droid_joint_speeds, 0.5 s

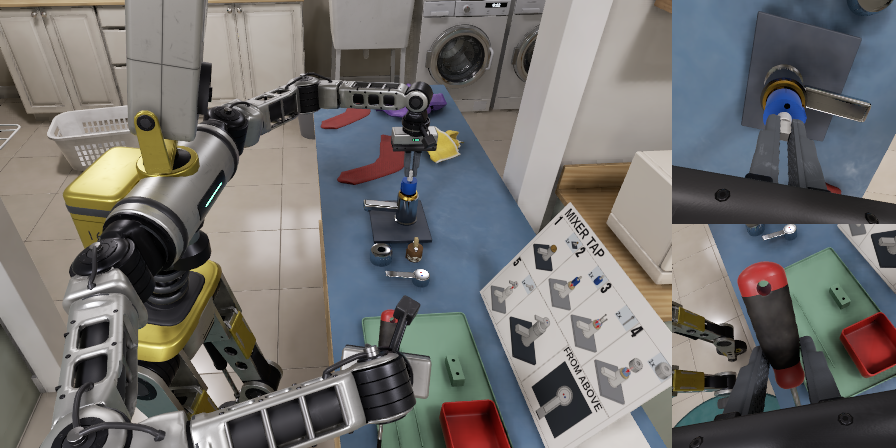R joints 101 66 -98 96 -45 70 -67, 448 -211 273, 0 71 -71, 100 0 1, 29. L joints 73 71 -68 80 84 -95 -70, 447 479 175, 0 -1 -100, -98 -21 0, 9. Torso joints 451. Base. Camera 456 -671 882, -14 77 -62, 98 18 0

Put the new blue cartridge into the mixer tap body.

[0.00, 0.00, 0.00, 0.00, 0.00, 0.00, 0.00, 0.83, -0.04, -0.01, -0.01, -0.01, -0.01, 0.05, 0.00, 1.00, 0.000, 0.000, 0.000, 0.000]
